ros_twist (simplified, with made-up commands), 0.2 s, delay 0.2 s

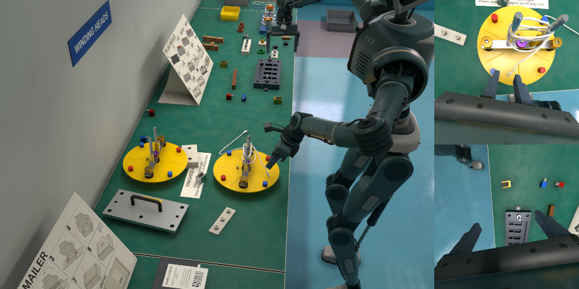R 406 -372 240, 0 1 -100, 97 24 0, 110. L 399 282 129, 41 -11 -91, -24 -97 1, 29. Base. Camera 387 1528 1135, 13 -79 -60, -99 -16 0

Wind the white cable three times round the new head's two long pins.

right_twist: {linear: {x: 0.000, y: 0.000, z: 0.000}, angular: {x: 0.00, y: 0.00, z: 0.00}}
right_gripper: {position: 0.110}
left_twist: {linear: {x: 0.001, y: 0.124, z: 0.128}, angular: {x: -0.18, y: 0.44, z: 1.23}}
left_gripper: {position: 0.087}
cmd_vel: {linear: {x: 0.000, y: 0.000}, angular: {z: 0.00}}
